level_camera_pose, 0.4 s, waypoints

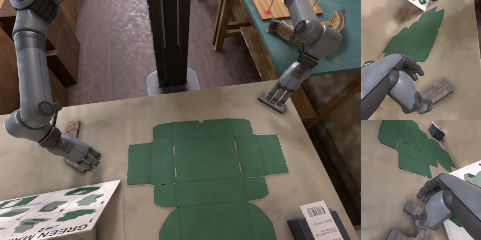R -311 687 217, 0 100 0, 90 0 -44, 40, tips 17 19 124, 26 75 125, 6 75 125, -15 75 121. L 375 650 459, 0 100 0, 66 0 76, 58, tips 17 -9 123, 27 -84 124, 6 -83 124, -16 -84 121. Base. Camera 1520, 1 89 46, 100 -1 0
R422672304500600500590500456040t500500500i500500500m500500500r500500500 L594663365500600500566500576058t500500500i500500500m500500500r500500500 B500500500

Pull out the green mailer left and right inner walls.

R422661304500600500590500456040 L594663365500600500565500576058
